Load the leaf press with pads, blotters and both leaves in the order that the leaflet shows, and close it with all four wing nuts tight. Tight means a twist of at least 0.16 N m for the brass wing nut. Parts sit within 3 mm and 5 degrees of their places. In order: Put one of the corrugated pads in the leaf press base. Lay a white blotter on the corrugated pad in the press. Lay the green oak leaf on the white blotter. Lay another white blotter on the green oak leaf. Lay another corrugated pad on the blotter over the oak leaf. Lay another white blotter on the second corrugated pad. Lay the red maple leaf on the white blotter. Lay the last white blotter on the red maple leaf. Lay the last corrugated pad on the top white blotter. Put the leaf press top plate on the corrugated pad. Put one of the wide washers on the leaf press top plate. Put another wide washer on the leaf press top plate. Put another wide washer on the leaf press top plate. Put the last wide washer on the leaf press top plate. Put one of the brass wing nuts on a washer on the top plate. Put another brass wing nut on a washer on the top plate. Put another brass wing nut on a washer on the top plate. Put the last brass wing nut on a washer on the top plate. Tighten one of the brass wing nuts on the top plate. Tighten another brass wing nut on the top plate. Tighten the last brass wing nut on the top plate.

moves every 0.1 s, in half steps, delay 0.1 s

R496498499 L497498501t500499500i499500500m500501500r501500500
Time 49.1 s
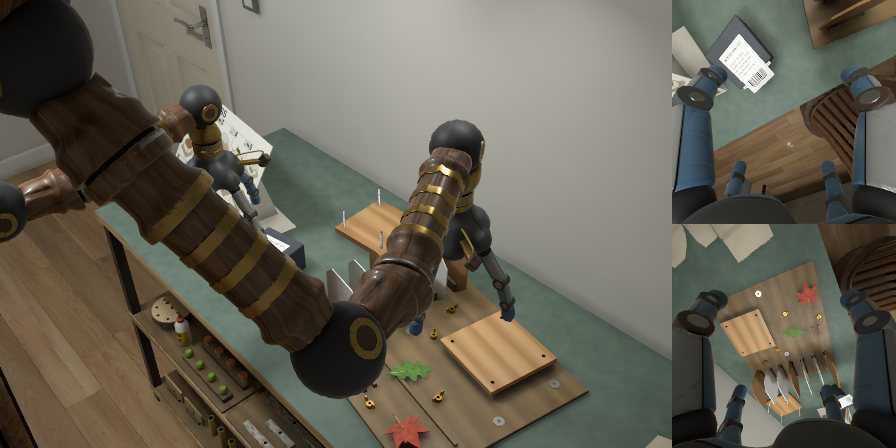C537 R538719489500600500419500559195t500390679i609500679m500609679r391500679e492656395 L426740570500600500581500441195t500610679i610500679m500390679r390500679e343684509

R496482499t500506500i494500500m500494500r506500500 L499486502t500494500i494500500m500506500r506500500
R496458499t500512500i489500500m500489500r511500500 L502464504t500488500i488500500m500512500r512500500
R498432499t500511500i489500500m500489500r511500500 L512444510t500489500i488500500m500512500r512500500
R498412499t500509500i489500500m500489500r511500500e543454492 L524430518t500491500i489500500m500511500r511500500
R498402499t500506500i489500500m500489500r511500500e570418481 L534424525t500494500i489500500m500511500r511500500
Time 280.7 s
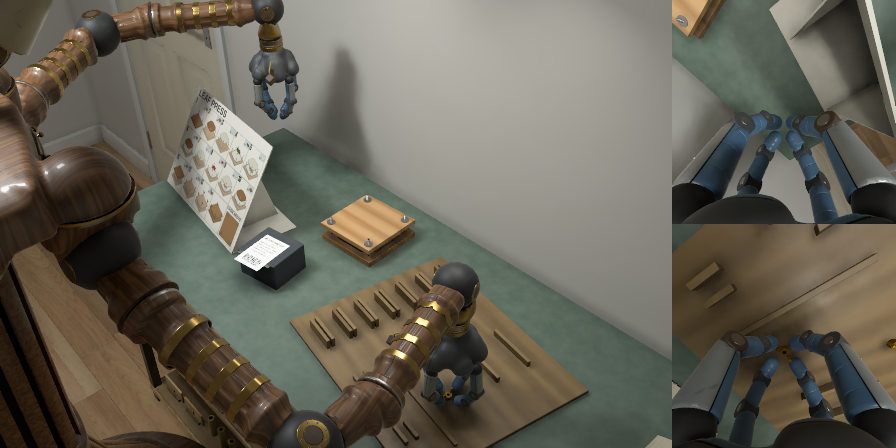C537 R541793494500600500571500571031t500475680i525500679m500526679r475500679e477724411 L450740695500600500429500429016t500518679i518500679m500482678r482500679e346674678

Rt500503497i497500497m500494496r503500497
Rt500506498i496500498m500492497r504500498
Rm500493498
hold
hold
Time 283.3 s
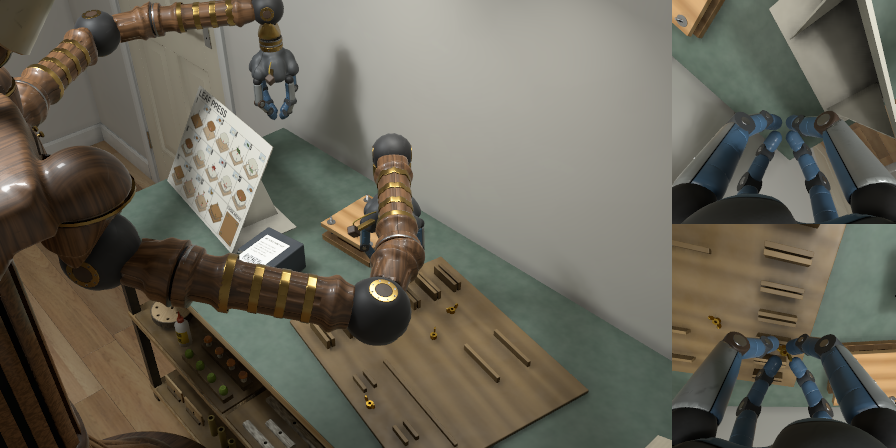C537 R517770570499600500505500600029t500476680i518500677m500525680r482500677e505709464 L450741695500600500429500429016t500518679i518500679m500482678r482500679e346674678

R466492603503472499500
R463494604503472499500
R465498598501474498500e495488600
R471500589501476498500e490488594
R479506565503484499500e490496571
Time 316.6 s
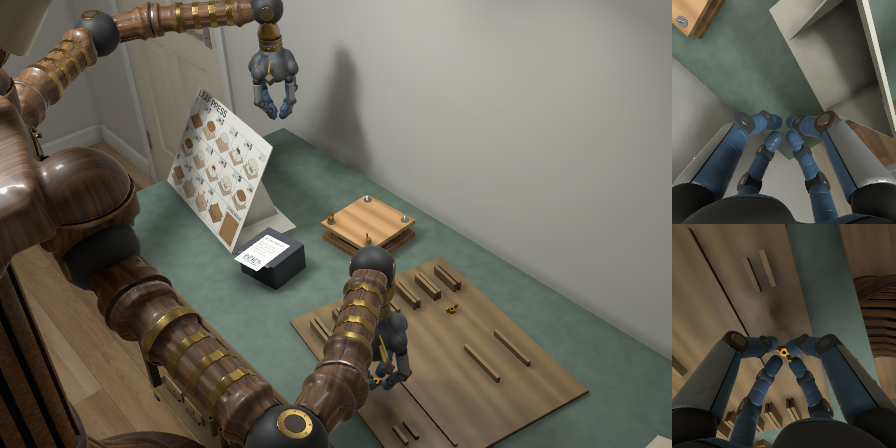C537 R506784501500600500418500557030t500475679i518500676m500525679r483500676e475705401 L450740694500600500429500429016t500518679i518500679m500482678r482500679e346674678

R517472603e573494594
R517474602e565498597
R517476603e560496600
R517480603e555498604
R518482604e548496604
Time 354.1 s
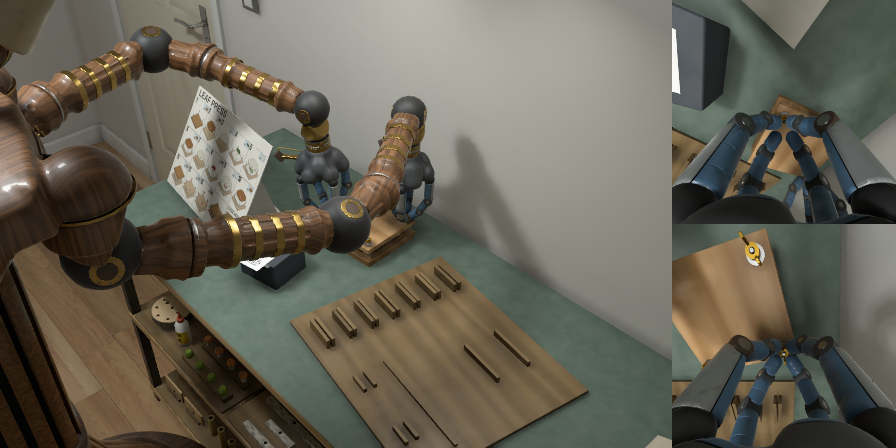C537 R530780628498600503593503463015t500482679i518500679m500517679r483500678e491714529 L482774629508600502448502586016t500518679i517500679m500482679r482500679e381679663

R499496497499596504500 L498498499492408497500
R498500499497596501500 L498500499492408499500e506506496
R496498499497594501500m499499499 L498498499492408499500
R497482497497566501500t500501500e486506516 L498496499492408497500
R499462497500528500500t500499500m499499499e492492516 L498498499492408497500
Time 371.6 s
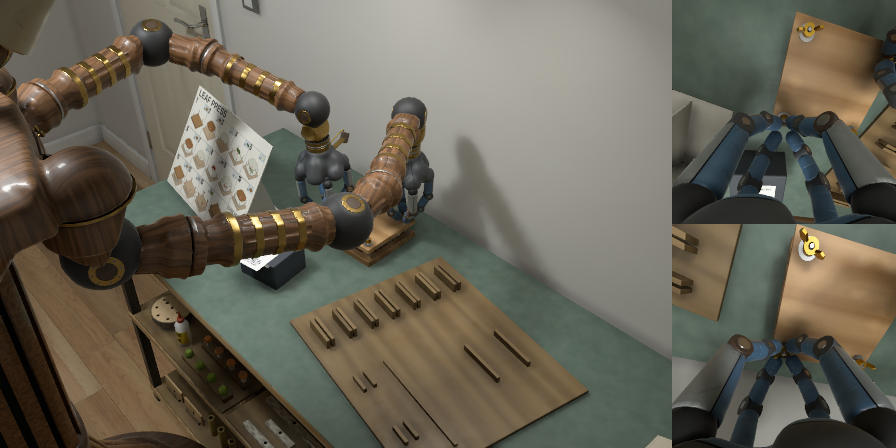C537 R530781628497600503491497600016t500482678i518500679m500517679r482500679e492711528 L482775629508600502597492521015t500518679i517500679m500483678r483500678e382674662

R496498499499594504500e491508514 L498498499501496498500
R499498497497594503500i499503499 L498498499498466499500
R498498499497596503500 L498498499494430498500e506502496
R496498499497596501500e492506512 L498498499492412497500
R496498499497596501500 L498496499492408497500
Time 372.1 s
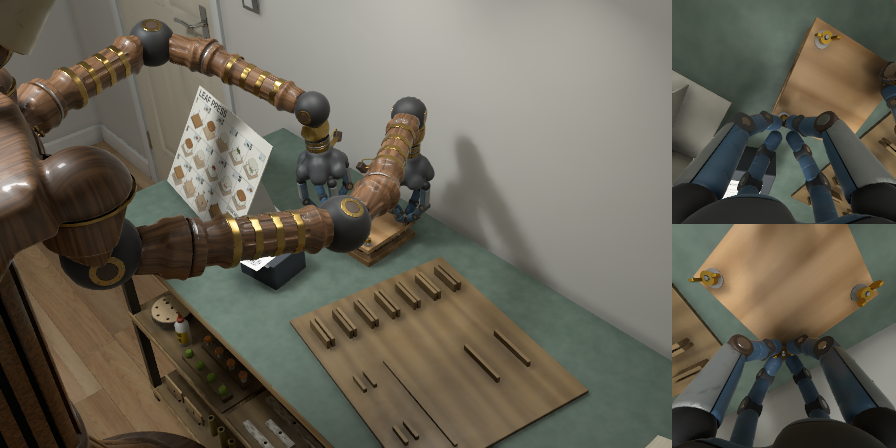C537 R530781628497600502573501568016t500482678i518501679m500517679r482500679e491714529 L482775629508600502588492546015t500518679i517500679m500483678r482500679e382674662

R499498497499594502500i499501500r502499500 L499498497492408499500
R498500499499594502500e491506514 L496500499492408499500e508506494
R498498499497596503500 L498498499494408498500
R496498499497596503500 L498498499494408498500e508500494
R496498499497594501500 L498500499492408497500
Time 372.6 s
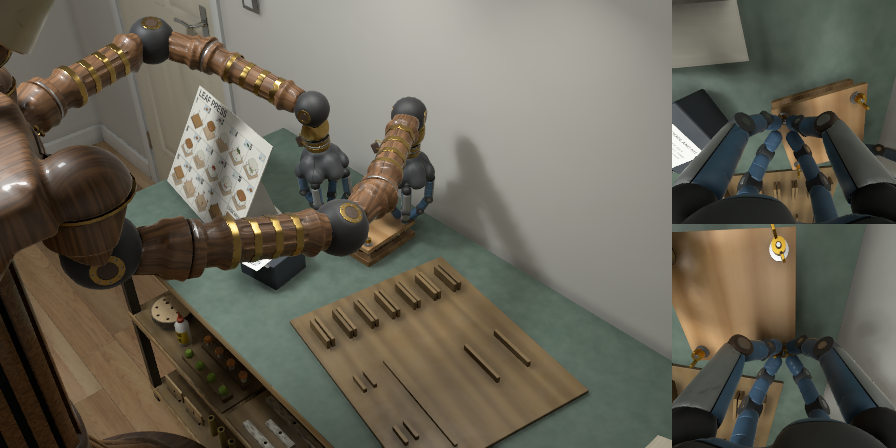C537 R530781628497600503599503485016t500482678i518501679m500517679r482500680e490716530 L482775629508600502521496598015t500518679i517500679m500483678r482500679e382673661

R497482497498566499500i499500500r502499499 L498498499492408497500e506500496
R497462497500528500500 L496498499492408499500
R501458498503488499500e511466504 L499496497492408499500e507498492
R499478497501444498500i500499499r500500499e513456505 L498498499492408497500
R499494497501416498500i501499500r499500500e506468508 L498498499492408497500
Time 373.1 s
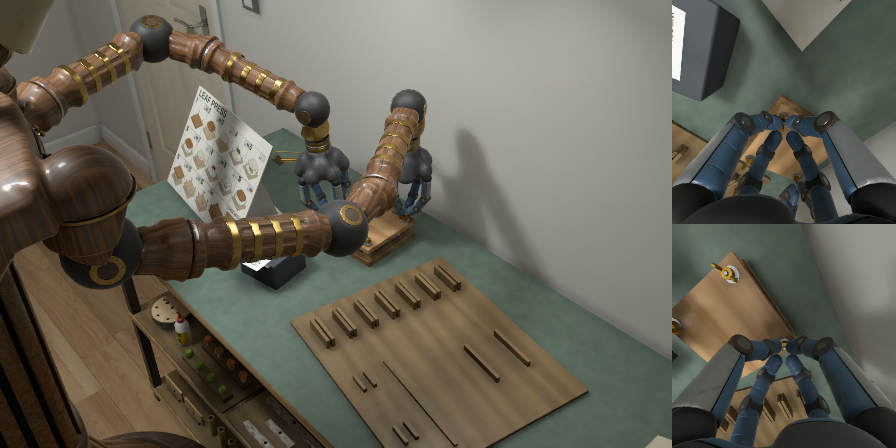C537 R530775628498600503583504444016t500482678i517501679m500517679r484500679e490715530 L482775629508600502438503578015t500518679i517500679m500483678r482500679e383671661

R499498497503406499500 L498498499492408497500
R499496497503406499500 L498498499492408497500e508500494
R499498497503406499500 L498498499492410497500
R496498499503406499500 L498498499492410497500e508500494
R496498499503408497500 L496498499492408499500
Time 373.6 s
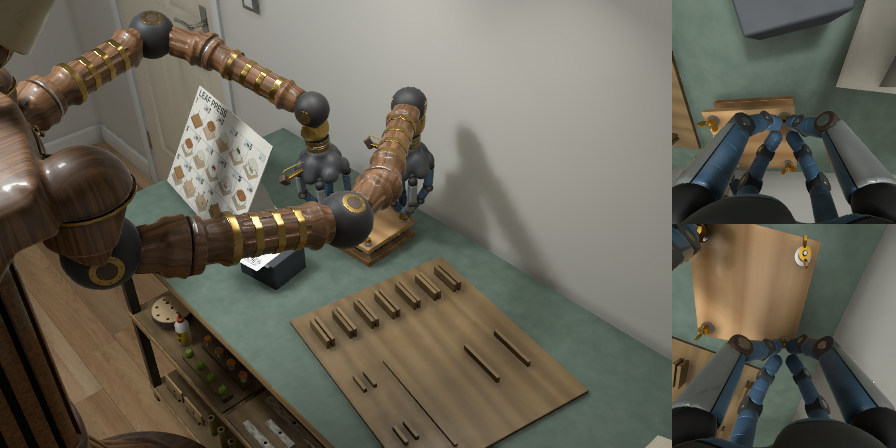C537 R530775628497600502596502526016t500482678i517500679m500517679r483500679e492710529 L482775629508600502400508502015t500518679i517500679m500483678r482500679e383669660

R498498499503408497500e499484508 L498498499492408499500e509498493
R499498497501406496500 L498498499492408497500
R498496499503406497500 L499498497492408497500e508500494
R496498499503408499500 L497498497492408497500e510484489
R496498499501408498500 L498498499494410498500e514476484
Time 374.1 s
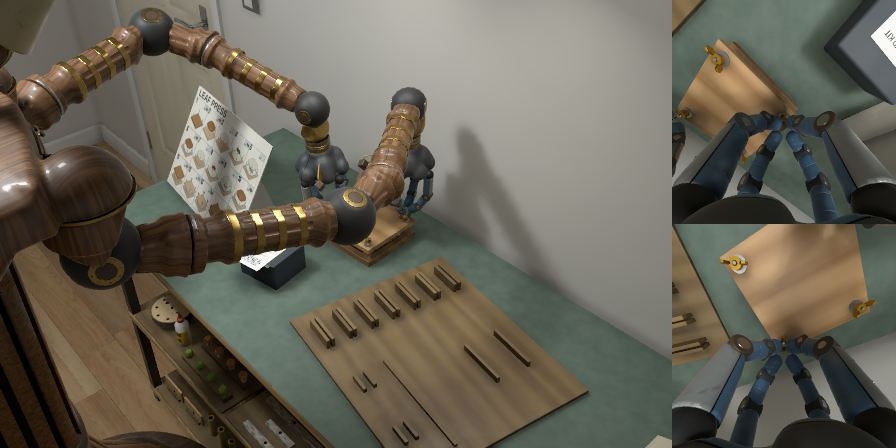C537 R530775628498600503540498592016t500482678i518500679m500517679r483500679e494708528 L482775629508600502435507424015t500518679i517500679m500483678r482500679e384667659

R497498497501406496500 L498498499492410497500
R498496499503406497500 L498498499492408497500e506496494
R498498499503406499500 L496498499492408497500
R496498499503406497500e496488511 L498504499494422498500e510500489
R496498499503408497500 L500526500496458499500
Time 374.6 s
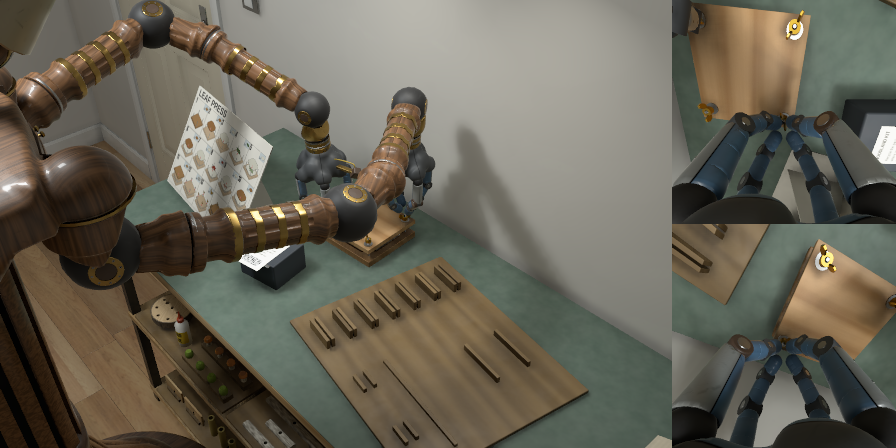C537 R530775628497600503454496589016t500482678i518500679m500517679r483500679e494706528 L482775629508600502517501401015t500518679i517500679m500483678r482500679e386661657

R498500499503414497500 L503538499500496500500
R498524499501446498500 L500528500504540501500e509532499
R496542499500486500500 L497508501506578500500e501524504
R494530498500524500500 L497498501508594501500i500501500e498520506
R496506499500550500500 L496498499508598503500r500499500
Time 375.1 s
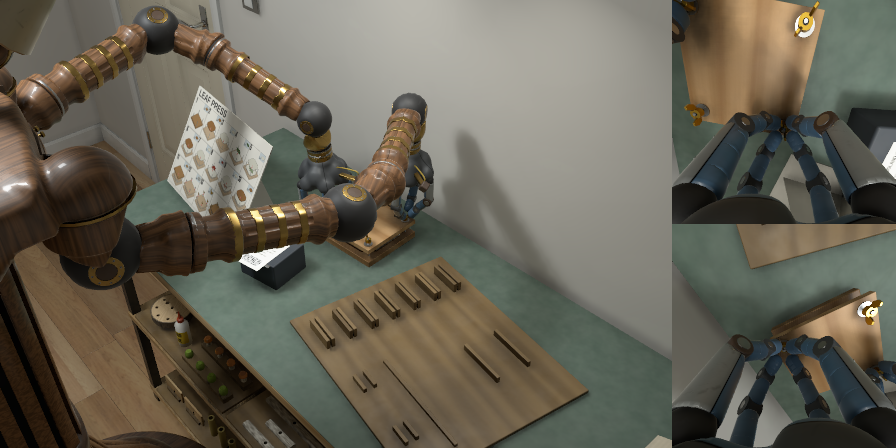C537 R530780628497600502413496548016t500482678i518500679m500517679r483500679e494707528 L483781629508600502505502400015t500518679i518498679m500483678r482501679e387665657

R498496499497562501500e493498514 L499498497508598503500e502522505
R496498499497558501500 L498500499508590503500i499503499r501498500
R496496499500536500500r500499500 L498498499504556501500
hold
R498498499i499502500 L496498499500502500500i499503500
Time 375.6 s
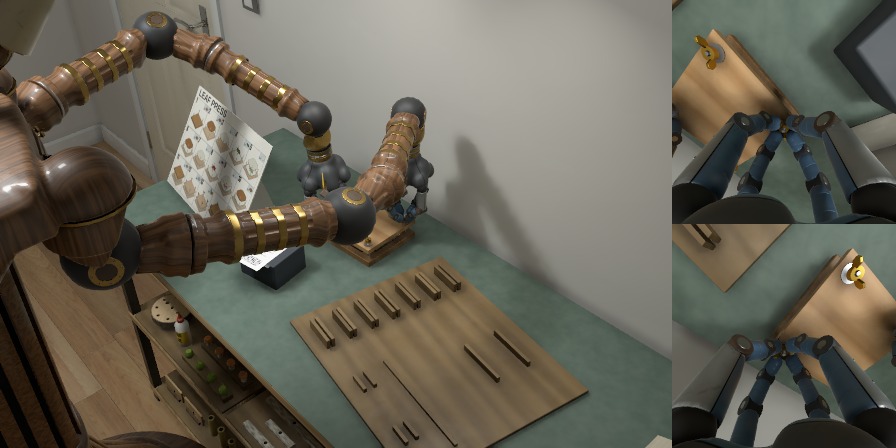C537 R530781628498600503443496582016t500482678i518499679m500517679r482501679e494708528 L483781629508600502432507427015t500518679i518499679m500483678r482500679e386669658

Li499503500
Ri499503499
R496498499500506500500t500502500i498502499m500499499 L499498497500506500500t500498500i500502500m500501501r502500500e508504494
R496498499499540502500t500502499i494501497m500495497r505499498 L499498497504540499500t500496498i495501497m500504498r505500497e505508498
R496498499497576503500t500506497i489501495m500489495r510499495 L498498499506576500500t500493496i491501495m500508495r509500495e502512501
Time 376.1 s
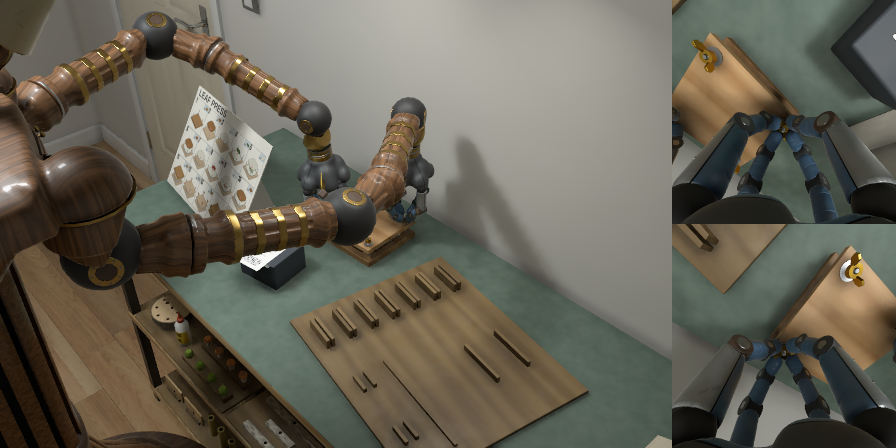C537 R530781628498600503445496583015t500482678i518499679m500517679r482501679e494708528 L483781629508600502430507429015t500518679i518499679m500482679r482500679e386668658

R498498499497592503500t500508495i484501491m500485492r516499491 L496498499508592503500t500499500i498501500m500501500r502500500
R498498499497594501500t500506497i486502493m500490495r513499493 L496498499508594503500t500502501i500502500m500498501r500499500e502518501
R499498497497596501500t500500501i492505496m500499500r505497497 L498498499508594503500t500499500i494505497m500501500r506497497
R499498497497594501500t500500501i493505496m499499499r506496497e492504512 L498500499508592501500t500497498i493506496m500505497r507496496e502518501
R497498497499578502500t500501499i491507495m498498498r507495496 L498500499506578500500t500501500i498505500m500499501r501495500
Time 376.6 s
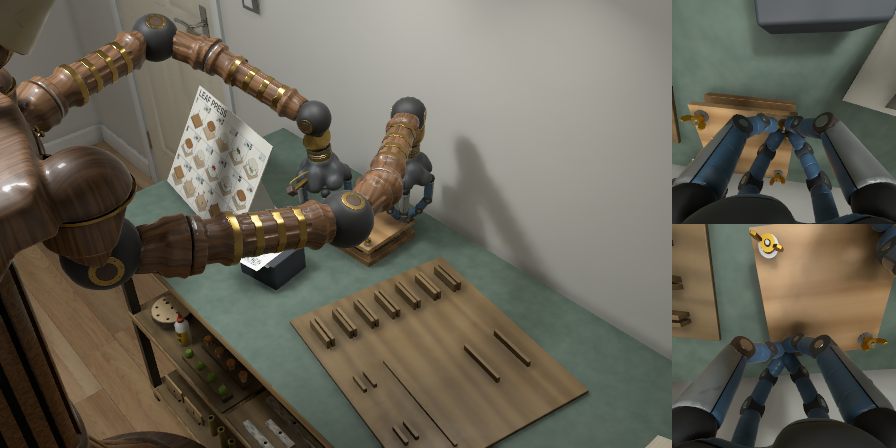C537 R530781628498600503523498597002t500487676i516493678m502509675r485505677e493711529 L483781629508600502400508502010t500515678i518493679m500485678r483505679e385671659

R499498497499558502500t500501499i492509496m498498499r506493497 L496498499506558502500t500502501i498509500m500498502r501494500
R498498499499532502500i493511497m498499500r506491498 L497498497504532501500i498512501m501497503r502490501
Ri492512497m498498500r506489498 L499500497i498515501r502487500
R498498499500502500500 L498500499500502500500i498516500m501500500r503486499
Rt500502499i492510496r507492497 Li498517500r503485499e506502496
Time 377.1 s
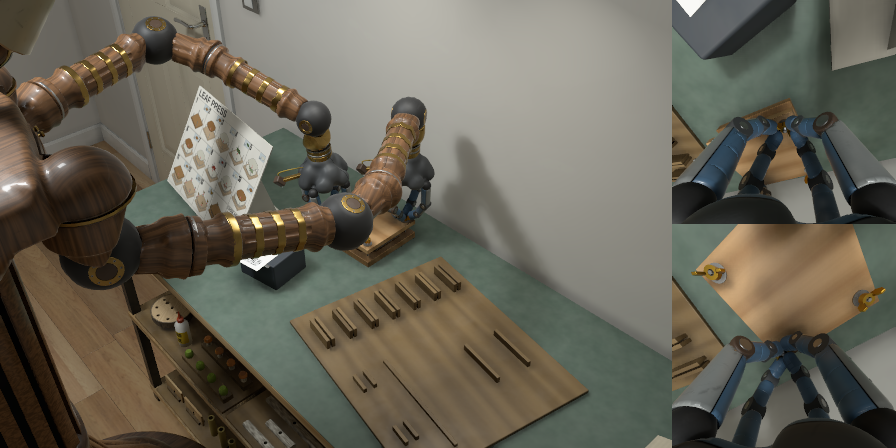C537 R530781628497600503562500578004t500486677i516490678m502509675r485508678e492711529 L483781629508600503411506545014t500517679i516490679m499483680r483509680e385672659

Rt500503499i491510496m498497499r508492496 Li499517499r503484498
Li499518499r503483498
Rr507492497 Li499519499r504482498
Rt500502499i493510496m498499499r506492497 Li498520499r504481498
Rt500501500i494510497m498500500r505492498 Li498521499r504480498
Ri495510498m498501501r504492499 Li498522498r504478497
Rt500501500i496507499m499501501r503496499 L498500499500504500500i498523498r504477497
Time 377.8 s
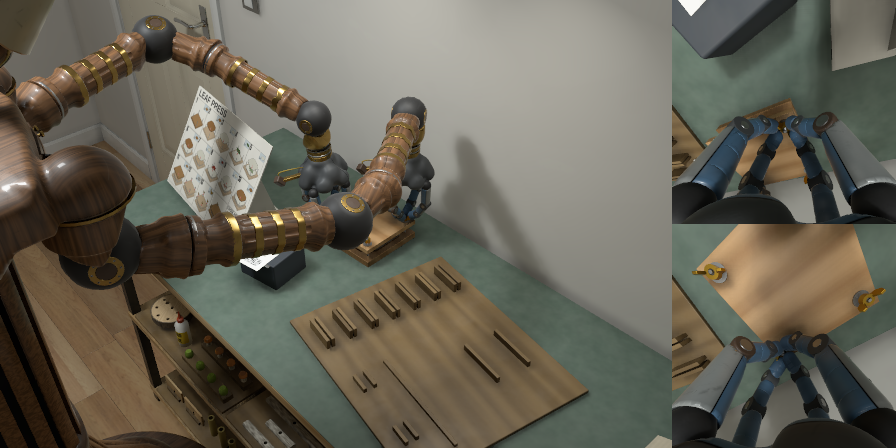C537 R530781628497600503562500578004t500486678i516490678m502509676r485508678e492711529 L483781629508600502410506544013t500517679i516492679m500484679r483508679e385671659

Rt500500499i499503499r501498499 L498500499500510500500i498525498r505476497
R498500499500496500500i500500499m500501500r500500499 L498500499502518501500i498526498r505475497
R498500499501464498500t500499500i501500500r499500500 L498500499504534501500i498527497r505474496
R498500499503436499500t500501500 L497500497504546501500i498528497r505472496
R498498499503452499500t500501500i501501500m500502500r499499500 L497500497502534501500t500499500i497530497r505470496e503510499
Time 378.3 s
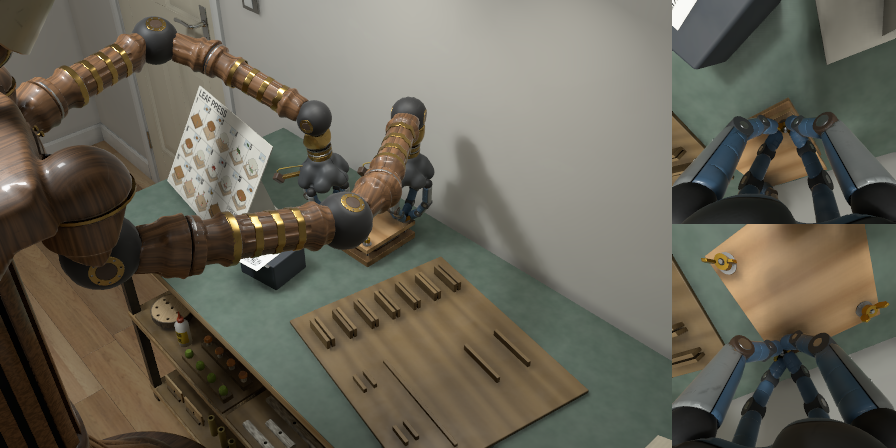C537 R530781628497600502546499589006t500484678i517490679m502510676r484509678e492711529 L483781630508600502419505558013t500517679i516491679m500484679r483510679e385672659

R498498499501482498500t500501500i500501500m499502500 Li496531497r506468496
Rt500499500i500504500m499504501r499496500 Li499496500m499509497r506477495
Ri500504500 Li499487501m499513495
Rt500499500 Li499486501m499515494r507480494
Li499491500m499517493r507481494
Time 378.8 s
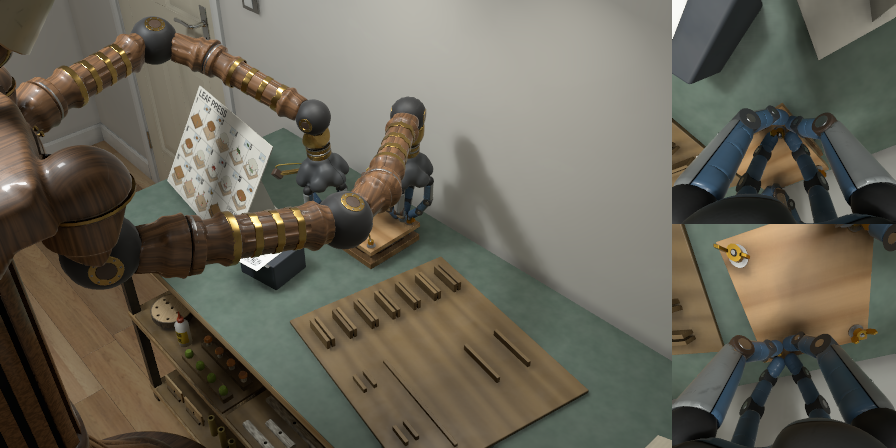C537 R530781628498600503533498595010t500484678i518494679m501514677r483506678e492711529 L482781630508600502425505566022t500516679i517510679m501473683r483498680e384672660

Li499493500m499519492
Rr500498500 Lm498521491r507482494
Lm498522490
Rr500498501 Lm498524489r507482494
Lm498525488
Lm497526487r508482494
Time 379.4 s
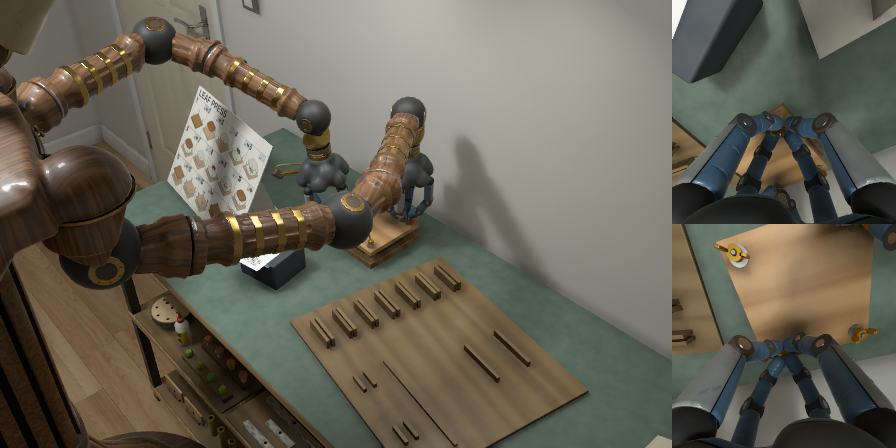C537 R530781628498600503533498594011t500484678i518494679m501514677r483505678e492711529 L483781630508600502425505566020t500516679i516500679m501476682r483499679e384672660

L499502496504522499500m497527486
Rr499497500 L499502496506556500500m497528485e508512496
L499500496508578503500m497528484
L499500496508584503500m498529484r509478494e508510494
Rt500501500r499499500 L498502495508580503500m500531483r509476494
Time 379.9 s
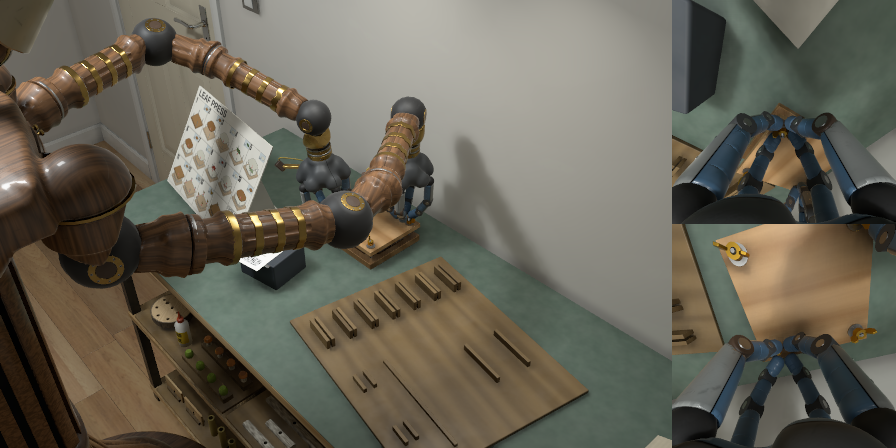C537 R530781628498600503533498594012t500483678i518494679m501514677r483504678e492711529 L483781630508600502457502590019t500516679i516500679m497477682r484507679e384673660

L496500492506568502500m503532482r508472494
Rr499500501 L496500492504548501500m504534481r507469495
Rt500502499r500501500 L498502495504524499500m506535479r505467495
Lm509537478r505465495
Rt500503499 Lt500499499m511538477r503464495
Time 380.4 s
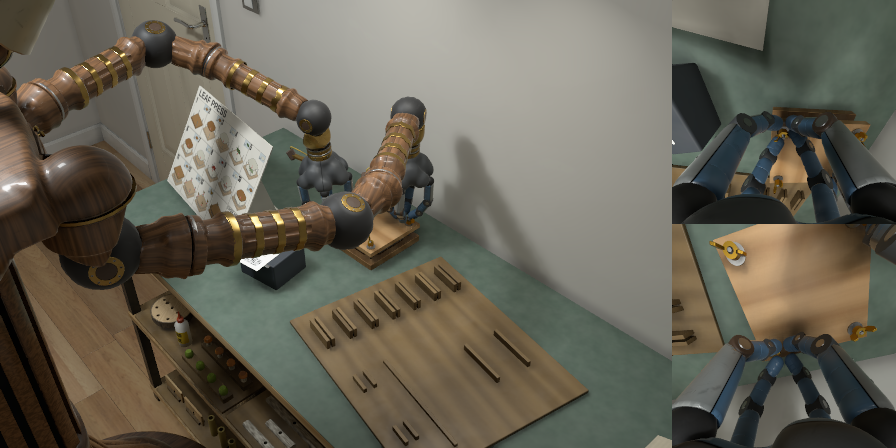C537 R530781628498600502533499594012t500482679i518494679m501514677r482504679e492711529 L483781630508600502498498600021t500517680i516500679m489476682r487510677e384675660

Rt500503498 Lm512539476r503462495
Lm513540475r502460495
Rt500503498 Lt500499500m514541474r501458495
Rt500504498 Lm515542472r500457495
Lt500499499m516543471
Lm517543470r499456496
Lt500499499m518544469r498456496
L495500496502514501500m519544468r497455497e508502494
Rt500504498 L495500496504534501500t500499500m520544468r496455497
L495500496506550502500m521544468
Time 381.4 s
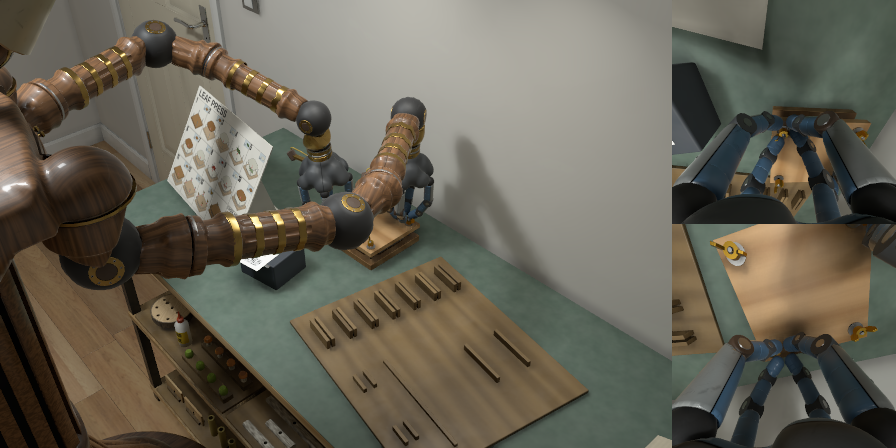C537 R530781628497600502533499594012t500483678i518494679m501514677r483504678e492711529 L483781630509600502500498600021t500518679i516500679m490478681r487512676e384674660

Rt500505498 L493500495505556504500t500499499m522544468r494453498e506508496
Re496492511 L492500499503544503500m520530474r501486497e505506498
L496494499502524501500t500490496m522523479r500516503
Lt500486495m524512488r501519503
L497498497t500483493m526508491r501516502
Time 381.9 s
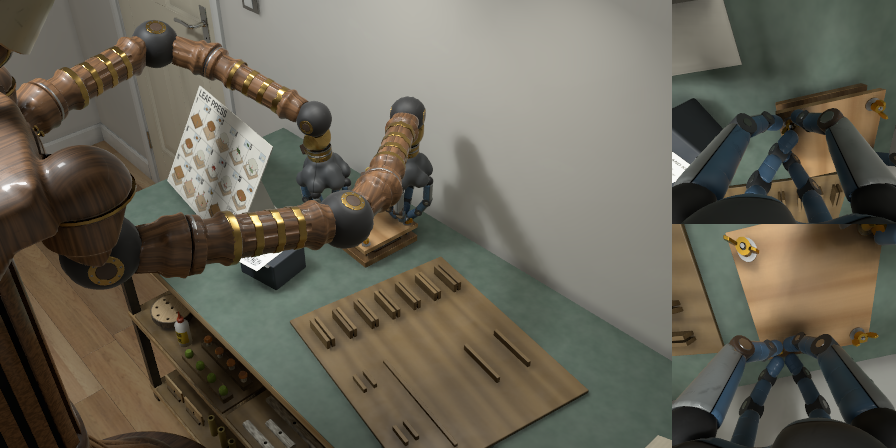C537 R529781628497600502533499594011t500484678i518494679m501514677r483504678e493710529 L483781630508600503535494594002t500528683i516500679m491505665r481476677e384675660

L497498497498504499500t500481492m528505494r502511500
Lt500479491m530502497r501509500
Lt500478490m531499499
Lt500477489m533495502r502504500
Lt500476488m535492503r504504499
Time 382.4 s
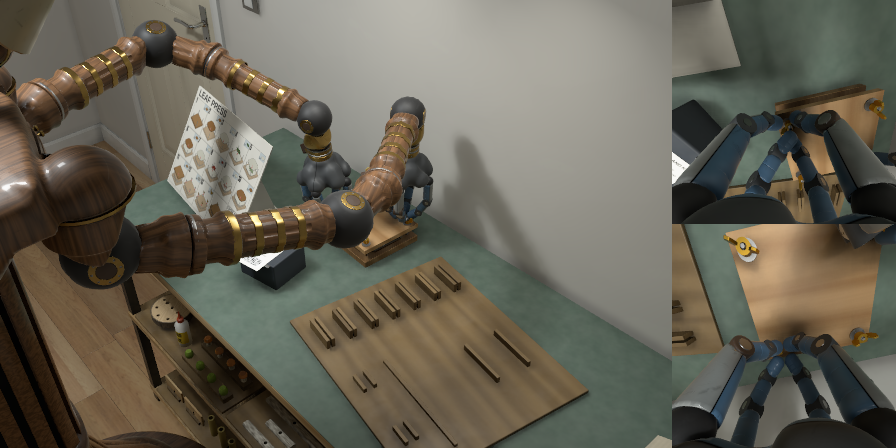C537 R529781628497600502533499594011t500484678i518494679m501514677r483504678e493710529 L483781630508600503535495594001t500525683i516500679m491503666r480495680e384675660

Lt500476487m537489505
Lt500476487m538485507
Lt500478487m538483508
L495502490500524500500t500479487m539479509r506503497
L496504488504558501500t500480487m539476510e503514499
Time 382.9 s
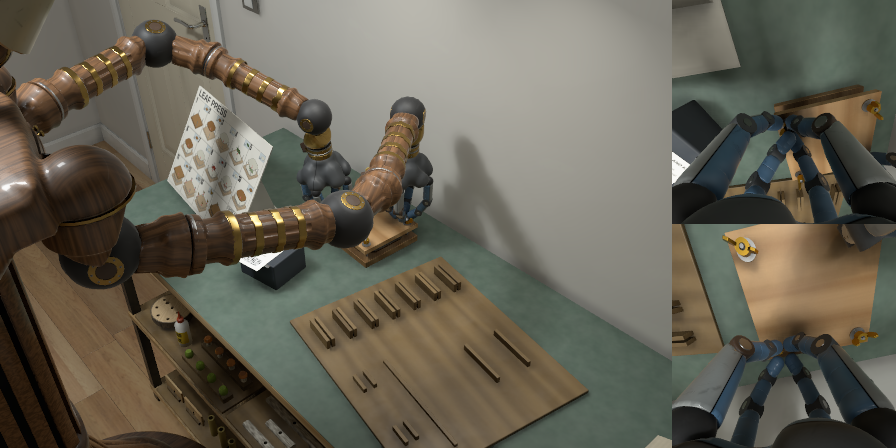C537 R529781628497600502533499594011t500484678i518494679m501514677r483504678e493710529 L483781631508600503535495594000t500517680i516500679m490500668r478497682e384674660

L498504489506580502500m541474512e506510496
L498504489506588502500m544471513e505514498
L499502491506584500500t500487491m548469513e503512499
L499502491506572500500t500492493m552466514e505512498
L495502490504550501500t500496497m555463515e505514498
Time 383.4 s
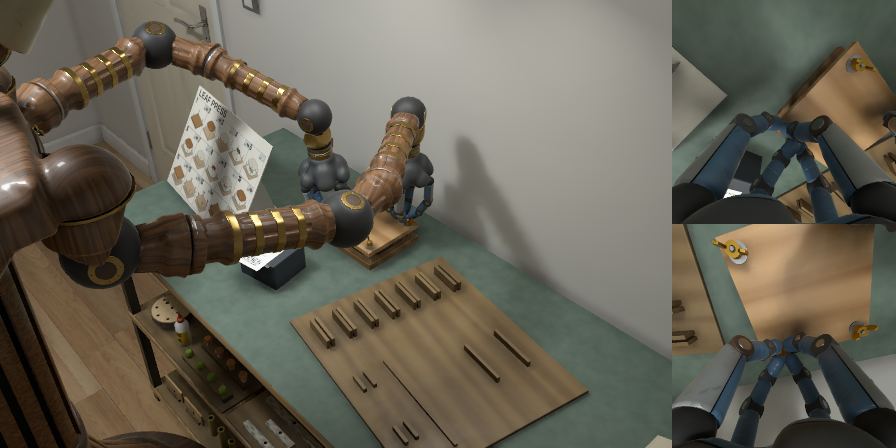C537 R530781628497600502533499594012t500483679i518494679m501514677r483504678e493710528 L483781630508600502583492555000t500505673i516500679m476497669r466496685e384675660

Rt500505497 L495502490502526501500t500500499m557460516e506504496
Rt500507496 Lt500505502m558457516e503504497
Lt500508505m558454517
L489510502504508501500t500512508m544453514
Lt500512507m540452512
